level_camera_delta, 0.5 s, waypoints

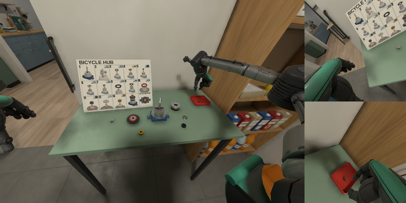R 319 320 579, 0 100 0, 88 0 47, 13, tips 15 27 124, 16 67 125, 6 43 73, -10 40 64, -21 39 59. L -354 253 178, 0 100 0, 41 0 -91, 96, tips 15 12 123, 21 -106 124, 4 -106 125, -13 -107 122, -28 -104 102. Base. Camera 447, 3 61 79, 100 -6 0

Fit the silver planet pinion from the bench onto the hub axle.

R321455432499485500499t500501500i500500500m500500501r500500501l500500501 L500500500
